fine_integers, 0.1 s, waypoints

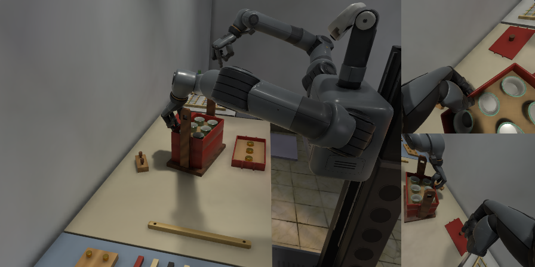R 481 -398 315, 0 -1 -100, 90 44 0, 0, tips 23 44 81, 23 47 124, 6 44 75, -13 40 67. L 583 -90 130, -33 -7 -94, -90 31 30, 3, tips 17 -36 124, 24 -56 125, 6 -56 125, -14 -43 56. Base. Camera 318 895 636, 16 -87 -46, -98 -20 4
48084,-39766,31504,16596,26620,-85,0,2347,4379,8066,2349,4725,12385,560,4375,7514,-1307,4000,6708,58277,-9033,12958,16747,-22710,-2085,347,1652,-3622,12385,2432,-5648,12519,560,-5590,12509,-1359,-4313,5626,0,0,0

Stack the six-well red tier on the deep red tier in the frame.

48090,-39733,31458,16501,26725,105,0,2352,4446,8067,2325,4585,12370,560,4382,7572,-1300,3998,6729,58218,-9025,12842,16757,-22729,-2066,820,1651,-3398,12373,2439,-6009,12480,560,-5960,12473,-1338,-4226,5621,-1,0,0
